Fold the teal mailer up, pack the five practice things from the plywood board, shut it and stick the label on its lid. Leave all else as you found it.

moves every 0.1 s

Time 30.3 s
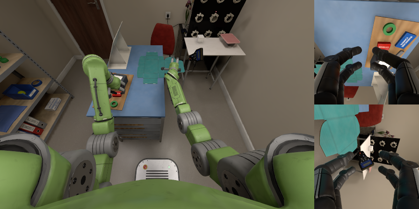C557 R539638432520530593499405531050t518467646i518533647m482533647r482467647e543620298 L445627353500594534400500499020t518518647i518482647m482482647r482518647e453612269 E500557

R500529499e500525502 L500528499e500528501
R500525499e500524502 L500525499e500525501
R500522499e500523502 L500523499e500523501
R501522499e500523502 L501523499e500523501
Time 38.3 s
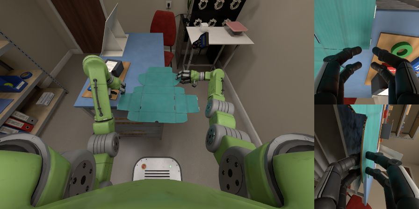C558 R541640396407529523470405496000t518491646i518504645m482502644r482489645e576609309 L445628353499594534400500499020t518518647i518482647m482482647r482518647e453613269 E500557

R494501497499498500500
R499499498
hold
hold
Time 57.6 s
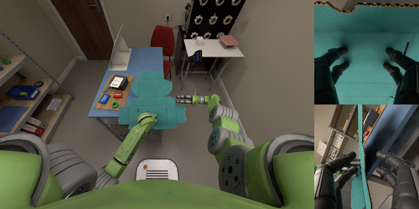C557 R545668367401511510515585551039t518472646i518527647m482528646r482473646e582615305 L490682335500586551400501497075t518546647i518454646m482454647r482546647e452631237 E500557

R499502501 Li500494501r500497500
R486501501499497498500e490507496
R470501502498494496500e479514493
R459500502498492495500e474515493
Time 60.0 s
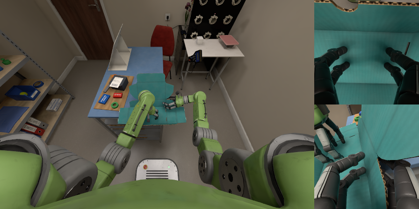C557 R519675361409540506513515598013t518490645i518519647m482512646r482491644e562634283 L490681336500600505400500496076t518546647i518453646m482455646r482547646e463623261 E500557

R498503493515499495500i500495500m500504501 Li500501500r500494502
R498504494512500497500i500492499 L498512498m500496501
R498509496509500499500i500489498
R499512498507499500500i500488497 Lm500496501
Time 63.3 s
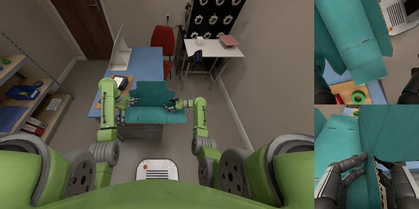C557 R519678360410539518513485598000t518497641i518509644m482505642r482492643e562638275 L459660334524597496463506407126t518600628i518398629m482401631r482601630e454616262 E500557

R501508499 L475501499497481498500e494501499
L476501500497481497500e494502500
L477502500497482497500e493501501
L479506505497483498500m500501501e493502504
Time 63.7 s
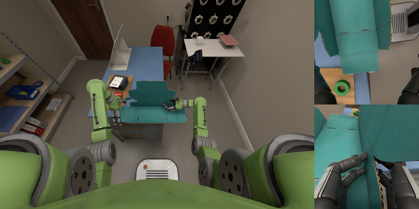C557 R519677360410539518513485598000t518497641i518509644m482505643r482492643e562638275 L448660334529596499489503401126t518600628i518398629m482398629r482601630e451615262 E500557

Re500502499 L482513509497485498500e493504507
L489512509499490499500e495502506
L496505505500496500500e498500501
Le500500499
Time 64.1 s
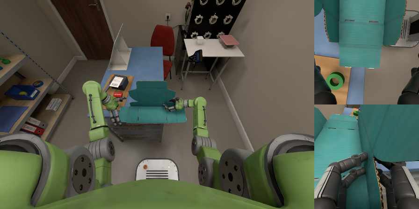C557 R520677360410539518513485598000t518497641i518509644m482505643r482492643e562638275 L443663336532595501504500400126t518600628i518398629m482399630r482601630e449616264 E500557

hold
hold
hold
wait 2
L502501501
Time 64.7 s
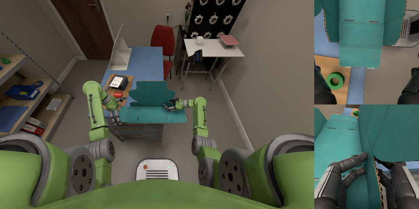C557 R519677360410539518513485598000t518497641i518509644m482505643r482492643e562638275 L443663336531595502504500400126t518600628i518398629m482399630r482601630e449616264 E500557

L502501502
hold
hold
hold
L508512504500501500500
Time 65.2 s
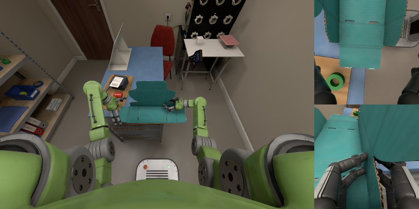C557 R519677360410539518513485598000t518497641i518509644m482505643r482492643e562638275 L444664336531595501504500400126t518600628i518398629m482399630r482601630e449616264 E500557

L515525507500503500500
L518533507
L517531504t500498501i500503501m500502501r500497502
L514520502t500496503i500505503m500505503r500495503
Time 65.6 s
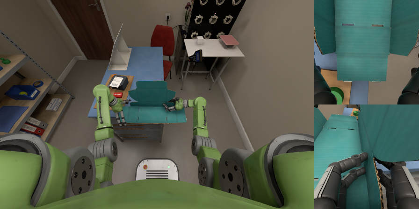C557 R519677360410539518513485598000t518497641i518509644m482505643r482492643e562638275 L450675339531595500501500400126t518600628i518399630m482399630r482600630e451621265 E500557

L511508501t500493505i500508504m500507504r500494503
L508501502t500496504r500494503
L508501502t500499500i500499499m500507504r500495503
L506500502i500496498r500494504
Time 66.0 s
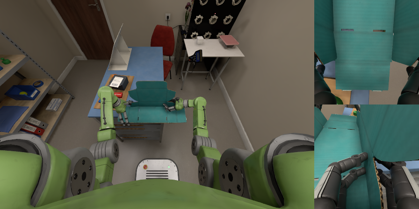C557 R519677360410539518513484598000t518497641i518509644m482505643r482492643e562638275 L453677339531595501501500400126t518596632i518406634m482407634r482593634e452622265 E500557

L504500502m500507505r500492506
L502500502t500501500m500505504r500495504
Lt500501499m500507505r500494504
L502500501m500511507r500495503
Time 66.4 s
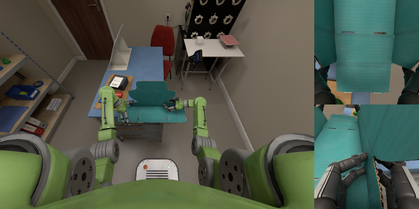C557 R519677360410539518513484598000t518497641i518509644m482505643r482492643e562638275 L454677340531595501501500400126t518597630i518402631m482414639r482586639e452622265 E500557

L502500501m500508505r500492505
L502500502t500501500m500510506r500489506
Lt500491506i500516510m500518506r500483506
L502501501t500478512i500535517m500539508r500463508
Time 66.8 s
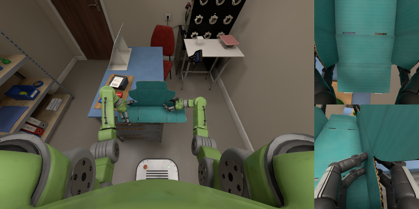C557 R519677360410539518513484598000t518497641i518509644m482505643r482492643e562638275 L455677340531595501501500400126t518596631i518404633m482425646r482575645e452622265 E500557

L502501501t500468514i500552517m500557503r500446503
L503501501t500473510i500545510m500546500
Lt500465510i500549502m500543491r500460495
L502501501t500462505i500546494m500531483r500468485
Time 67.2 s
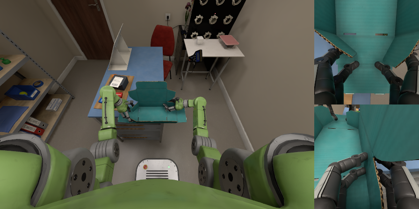C557 R519677360410539518513484598000t518497641i518509644m482505643r482492643e562638275 L455677340531595501501500400090t518562646i518456650m482481648r482522649e452622265 E500557

L502500501t500465499i500528493m500516488r500482488
L503500502t500472494i500516492m500506495r500491493
Lt500487495i500501497m500499502r500500499
Lt500501499i500491501m500489506r500510504
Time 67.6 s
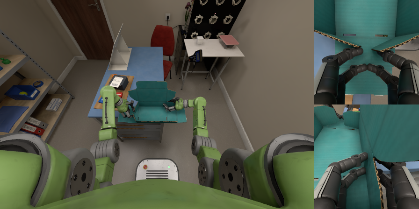C557 R519677360410539518513484598000t518497641i518509644m482505643r482492643e562638275 L456677341531595501501500400023t518525644i518486642m482495639r482508640e452622265 E500557

L502500501t500501501i500490503m500485506r500513505
L503500501t500507502i500483504m500475505r500523506
L504500501t500502502i500491503m500484503r500515504
L505500501t500508502i500487502m500485502r500515502
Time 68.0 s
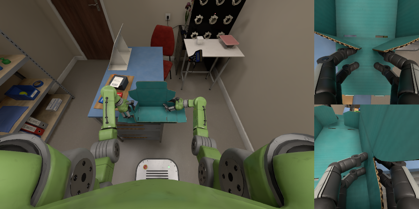C557 R520677360410539518513484598000t518497641i518509644m482505643r482492643e562638275 L457677341531595501501500400043t518530646i518471646m482473646r482527646e452622265 E500557

L505500500t500504501i500493501m500495501r500505500
L505500500t501509500i500488500m500492500r500508500
L505500500t501504500i500493500m500497500r500502500
L507500501t501507500i500492500m500495500r500504500
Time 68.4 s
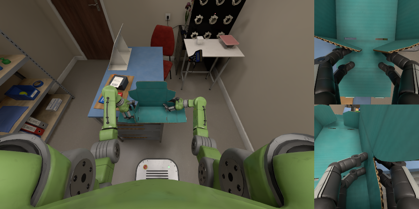C557 R520677360410539518513484598000t518497641i518509644m482505643r482492643e562638275 L458677341531595501501500400060t519537647i518461647m482465647r482535647e453622265 E500557

L509501501t500503500i500497500m500499500r500501500
L510501500t500502500
L512501500i500498500m500503500r500498500
L517500500i500500499m500501500r500499500
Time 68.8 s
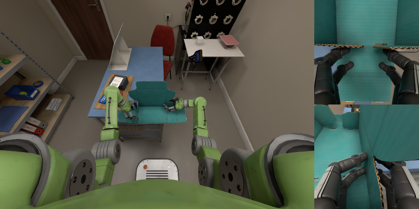C557 R520677360410539518513484598000t518497641i518509644m482505643r482492643e562638275 L462677341531595501501500400064t519539647i518459647m482464647r482536647e454622265 E500557

Re500500499 L522500499t500501500m500497500r500503500e505504498
L523500499t500507500i500495500m500488500r500511500
L522501498t500501500i500500501m500494500r500506500
L518501498t500507500i500494501m500492500r500508500
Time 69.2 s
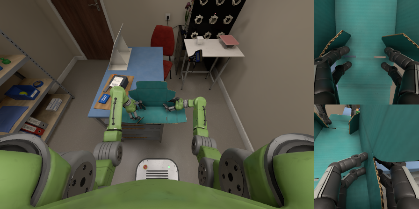C557 R520677360410539518513484598000t518497641i518509644m482505643r482492643e562638275 L470677340531595501501500400070t518543647i518457647m482458647r482542647e456624263 E500557

L513500498t500504500i500496500m500497500r500503500
L511500498t500511499i500489499m500492500r500508500
L510500498t500506499i500493499m500497500r500503500
Lt500510499i500488499m500493500r500507500
